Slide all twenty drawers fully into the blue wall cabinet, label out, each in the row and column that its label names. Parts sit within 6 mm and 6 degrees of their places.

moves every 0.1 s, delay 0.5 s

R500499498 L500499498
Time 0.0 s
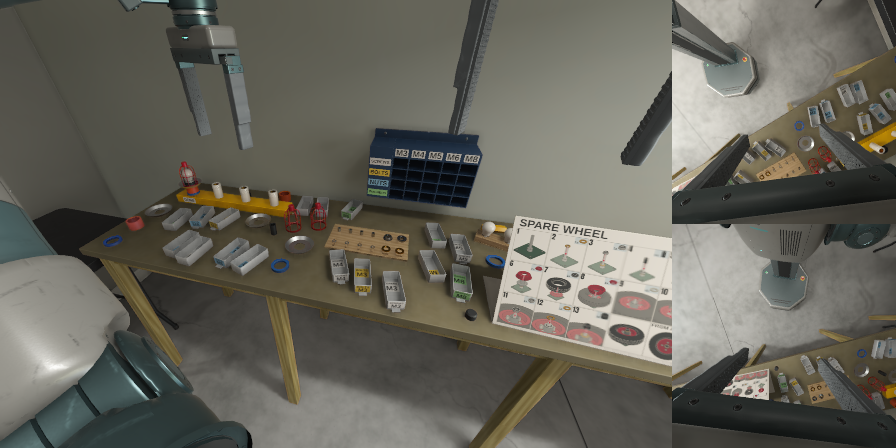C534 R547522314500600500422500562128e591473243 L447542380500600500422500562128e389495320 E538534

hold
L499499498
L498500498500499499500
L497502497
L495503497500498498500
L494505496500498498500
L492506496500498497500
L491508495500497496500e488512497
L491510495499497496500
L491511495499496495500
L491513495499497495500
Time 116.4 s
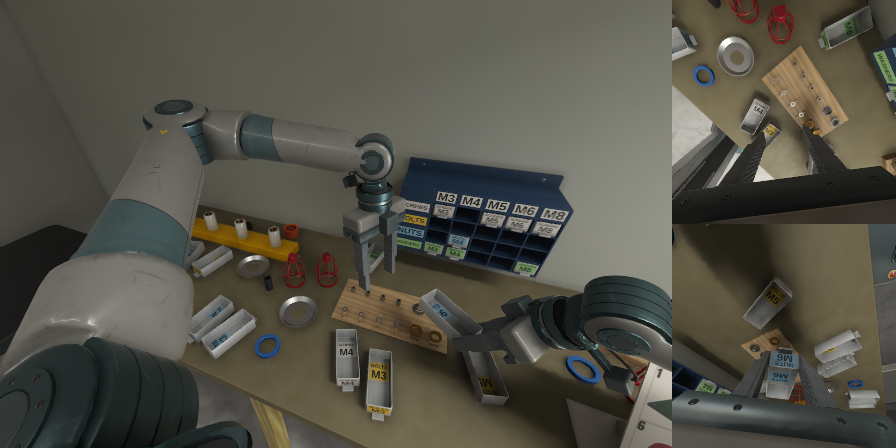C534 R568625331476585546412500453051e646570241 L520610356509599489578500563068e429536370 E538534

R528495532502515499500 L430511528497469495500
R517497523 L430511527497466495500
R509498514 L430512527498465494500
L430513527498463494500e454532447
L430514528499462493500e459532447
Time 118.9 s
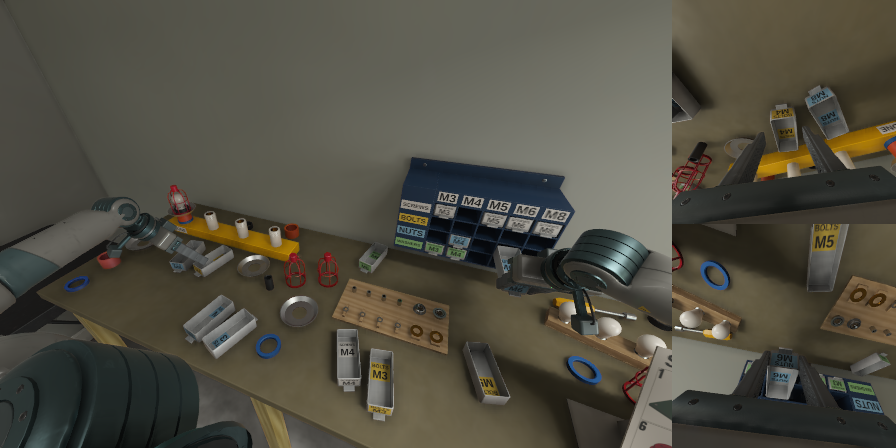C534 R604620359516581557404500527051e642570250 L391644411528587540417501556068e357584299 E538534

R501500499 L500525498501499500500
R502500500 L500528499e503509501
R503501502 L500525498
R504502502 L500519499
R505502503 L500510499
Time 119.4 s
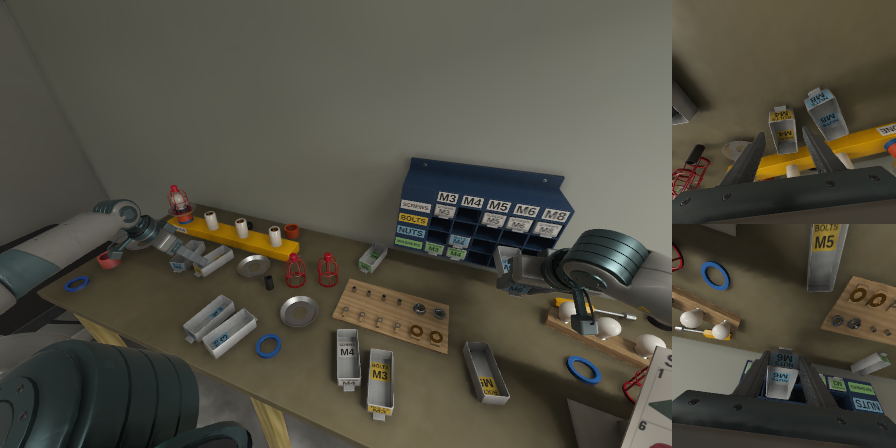C534 R604620359516581557404500527051e641570250 L390647411528587541417500556068e357585299 E538534

R505502503 L500505498501500500472
R504500505500502501500
R503498507498503501500
R501494513495505502500
R501491519492507503500
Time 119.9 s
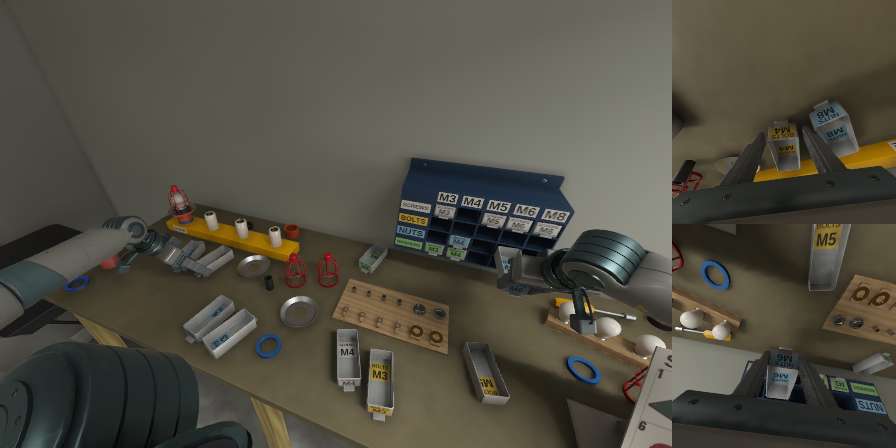C534 R605621360516581557404500527051e641570250 L390657411528587542417500555068e358587299 E538534

R504491528492507503500
R508492535495505502500
R512495539498503501500
R514497538
R512498530
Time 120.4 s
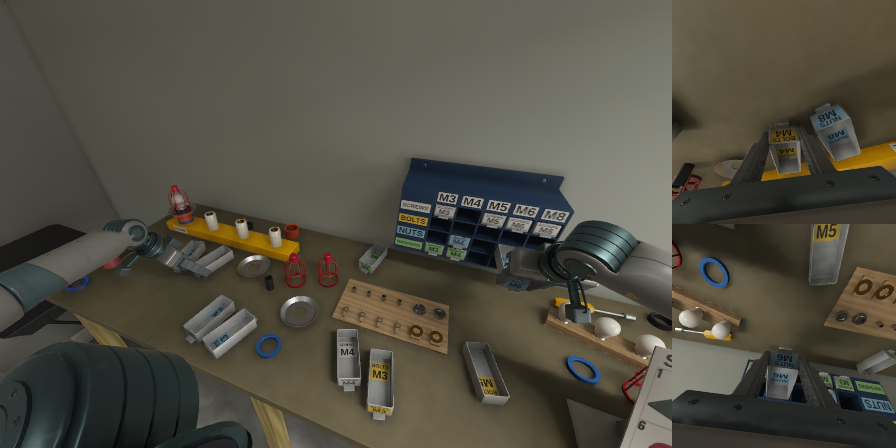C534 R606620365517584552405500532051e638568256 L390658411528586542417500555051e358588299 E538534

R509498520
R505498511
hold
hold
hold
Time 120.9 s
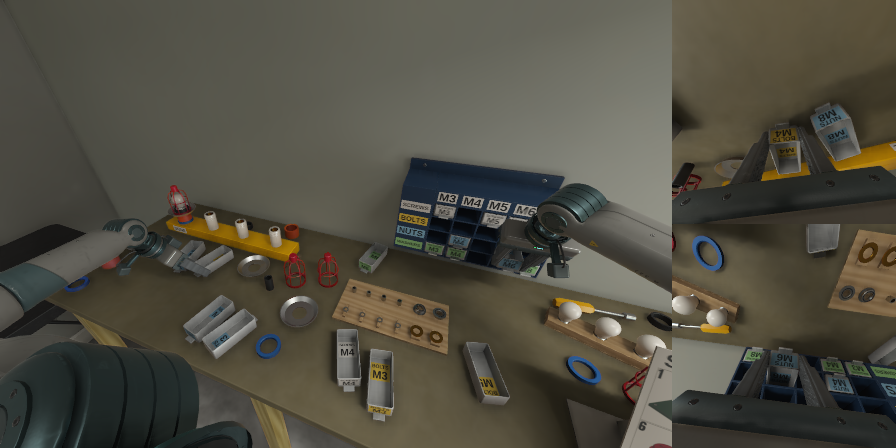C534 R610618378517587546407499536051e630565266 L390658411528586542417500555051e358588299 E538534

R499499498
hold
R500499498500500500510
R500499498500500500509
hold
hold
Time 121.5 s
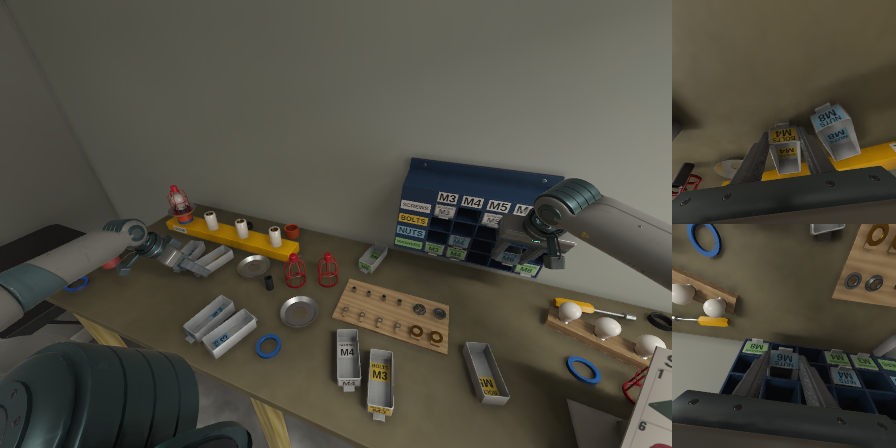C534 R612618382518586547407499536051e626565270 L390658411528586542417500555051e358588299 E538534

R498499495
R496499489500500499500
R493499483 L500495499
R492499480 L501489499
R489499484500499500500 L505477498
R485499492 L511462495e498492501
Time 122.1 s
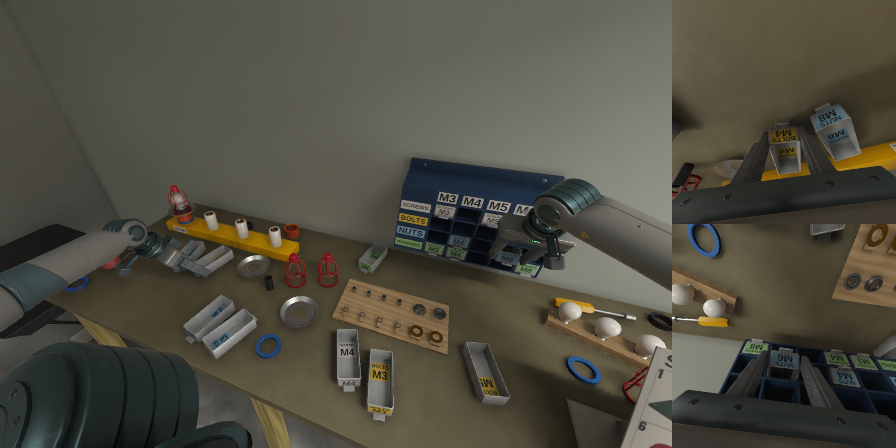C534 R611618382518587547407500536060e626565270 L390658411528586542417500555051e358588299 E538534

R487499502 L523451491e497490499
R493500511 L536445487e497488500
R501499517 L549446482e498489502
R506499520 L559449479500500499500e500490507
R507499518 L565455477500499499500e501492510
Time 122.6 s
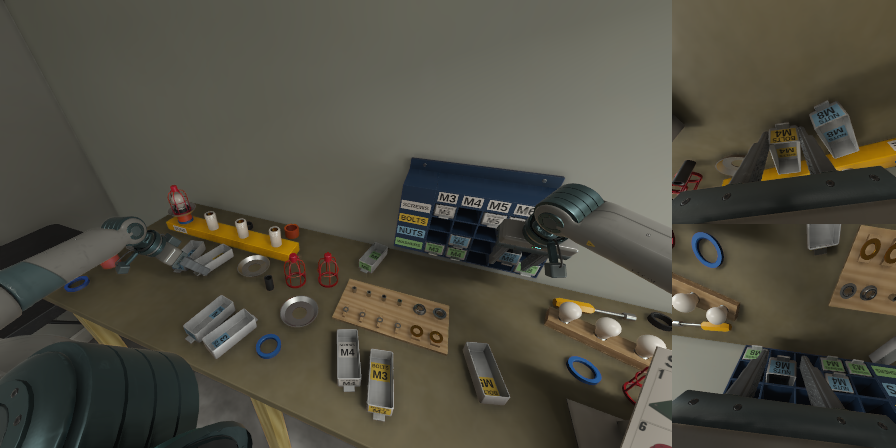C534 R609618377519586547407500536060e630565266 L391655411528586542417500555051e358587299 E538534

R506499514 L569461476e502491515
R503499506500500500508 L571467475501499499500e504490520
R499498497 L573470474501499498500e507487527
R492499486 L574473474501499498500e510486533
R484500474 L575476474501499498500e515484541
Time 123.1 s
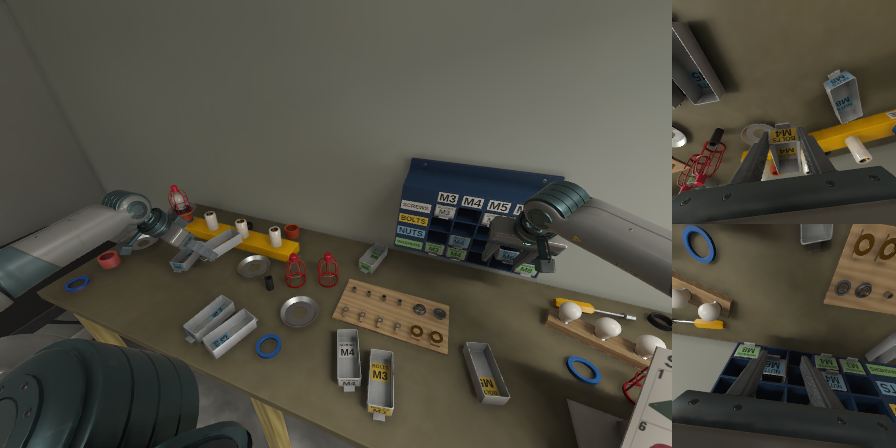C534 R607618382518587547406500535060e625565272 L408633405527586543416499555051e356582299 E538534

R474502464 L575478474501499499500e519479548
R465504456 L576481474501498499500e523474554
R457505452 L576482474
R452506451500499500500e507509492 L576484475501498498500
R449507452500498500500e503510496 L577485475
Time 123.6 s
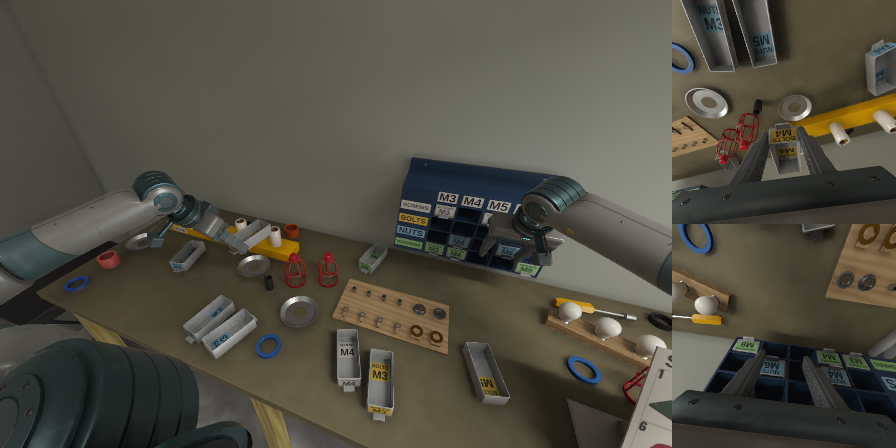C534 R606618383518587547406500535068e625565271 L438620395527585544415499553051e359577309 E538534

R449509453e500510499 L577487475501498498500
R448508455499497501500e497509502 L578488475
R447509455499496501500e494510505 L578489475501498499500
R447510455499495501500 L578490476
R447511456499495500500 L578492476501498499500
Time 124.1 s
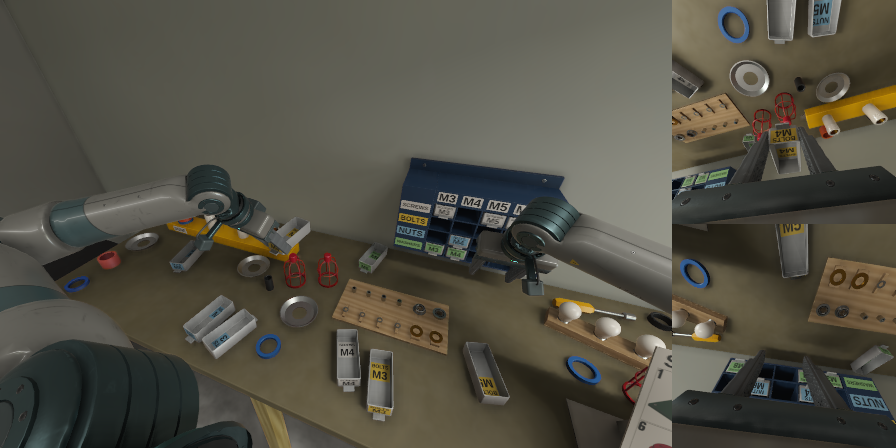C534 R590620365518586547406501535068e630567266 L469612386526584547414499550051e372564334 E538534

R446511457500495500500 L579493477501498498500e600464543
R445511457500494500500 L579495477e602469534
R446513457499494500500 L579496479501499498500e603475524
R446513457499494500500 L580497479501499498500e600481517
R446515458499494500500 L580498481502498498500
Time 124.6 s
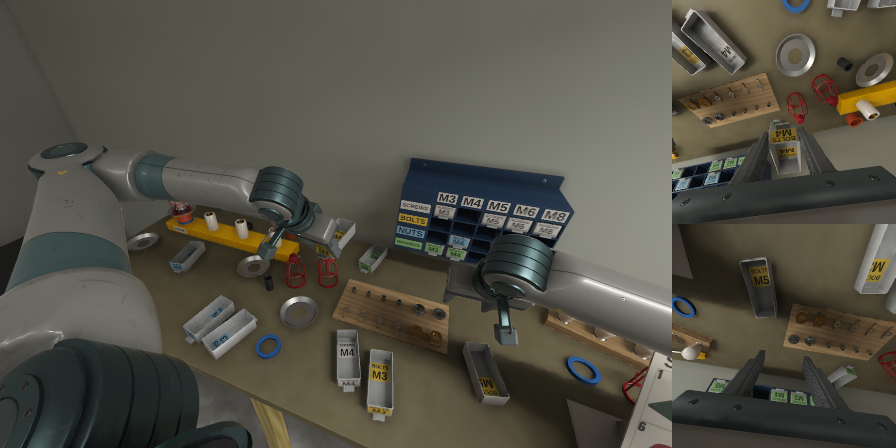C534 R571624349516586548405500531068e629571266 L498609377526584548412499548051e397547356 E538534

R446516459500495501500 L580499484
R448519461500495501500e467506524 L578502488502498499500
R452521464500496500500e464502525 L575503492
R460523469e466493524 L566505499501499499500
R469524476e472496519 L555504507501499498500
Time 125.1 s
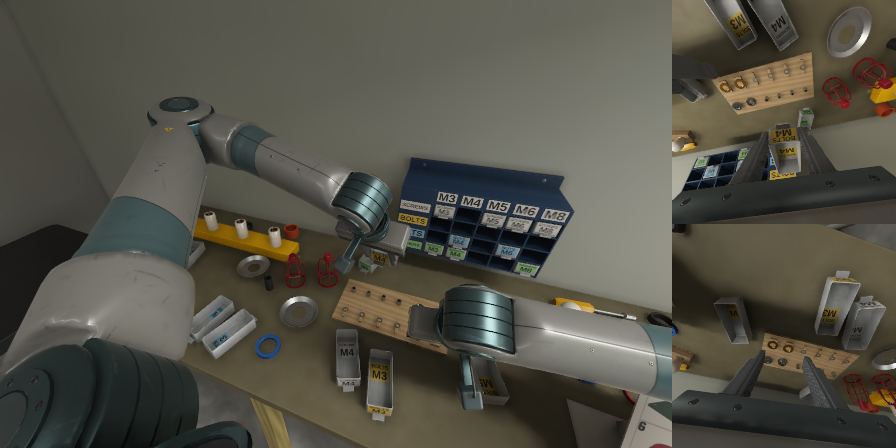C534 R548629332512586549403501523068e620575273 L530607369525583550411500545051e439534371 E538534

R480522484 L539503512
R489518490 L524501514
R495512494 L512500511
hold
L501499502
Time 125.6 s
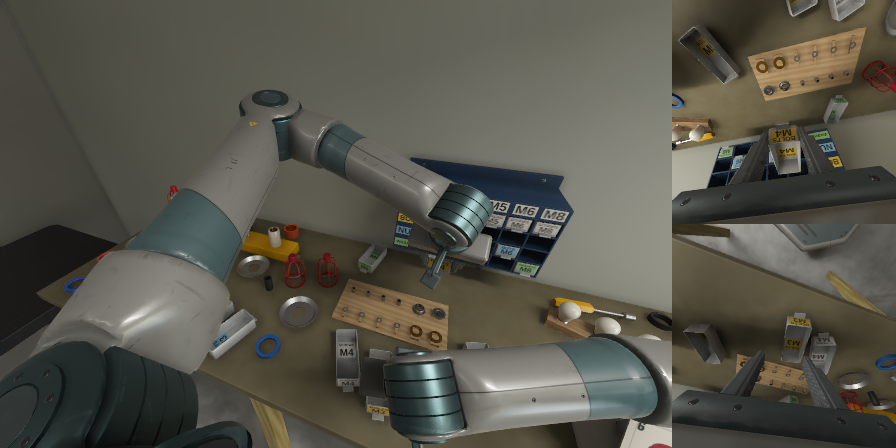C534 R527638316509586550401501517068e605579284 L562608365524582552410499543051e474532370 E538534

hold
hold
hold
R501507500499500501500 L500499500
R501515500 L501499502501500501500
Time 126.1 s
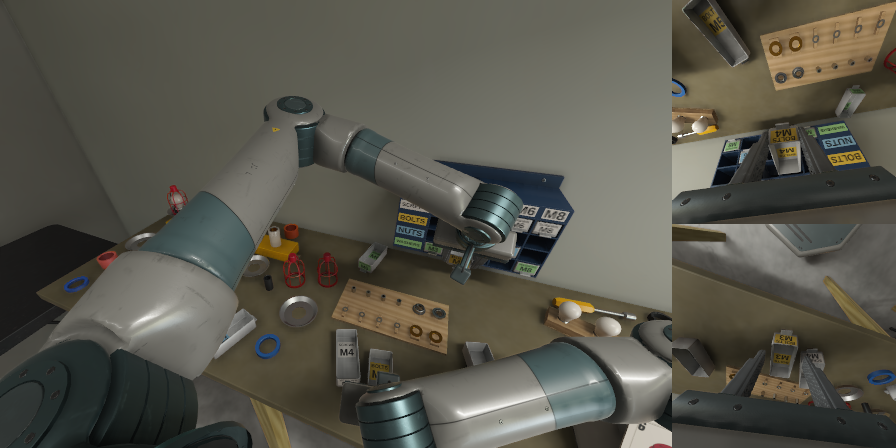C534 R522645312509586550401501517068e599580287 L573609369525581553409501542051e482534369 E538534

R501525500 L501500503e503498499
R500529499 L500501504
R500526499 L500501505
R500519498 L499502506500499500500
R500511498 L501500506499499500500
